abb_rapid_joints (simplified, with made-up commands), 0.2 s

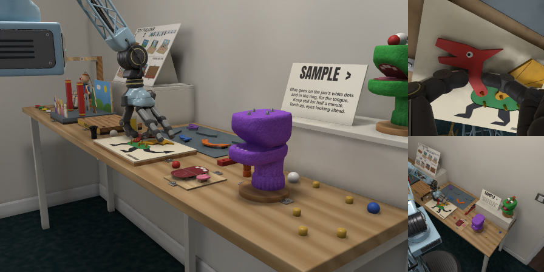R joints -85 62 -34 104 53 33 71, 393 533 19, 4 -7 -100, 61 -79 8, 19, tips 0 -23 158, 30 117 163, 0 18 160, -30 118 163. Torso joints 607. Camera 186 -746 313, 32 92 -22, 94 -33 -1
MoveAbsJ [-85.5,62.2,-33.6,103.9,52.8,33.0,71.4], v10, fine, tool0;
g_MoveTo 18.6;
Set_thumb [0.0,-23.4,157.7];
Set_index [30.3,116.9,162.9];
Set_middle [0.0,18.5,160.0];
Set_ring [-30.3,117.8,162.9];
Set_torso [607.5];

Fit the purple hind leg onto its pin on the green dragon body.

g_MoveTo 24.1;
Set_thumb [0.0,-25.4,157.6];
Set_index [30.3,123.4,157.9];
Set_middle [0.0,21.6,160.0];
Set_ring [-30.3,123.6,157.8];
